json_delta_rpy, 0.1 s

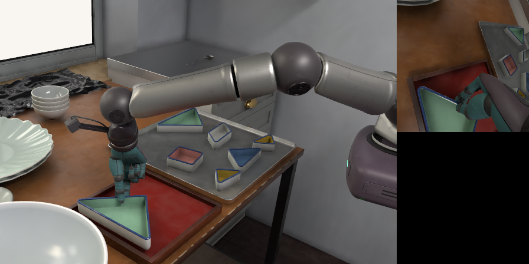R 614 339 876, -23 31 -92, 38 -85 -37, 0, tips 15 38 125, 24 51 126, 6 55 125, -10 43 56, -22 42 51. Base. Camera 166 1031 1435, 33 -84 -42, -91 -40 8

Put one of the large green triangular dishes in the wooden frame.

{"arm": {"position": {"x": 0.4, "y": -0.2, "z": -2.8}, "rotation": {"roll": 0.0, "pitch": 0.1, "yaw": -0.3}}}
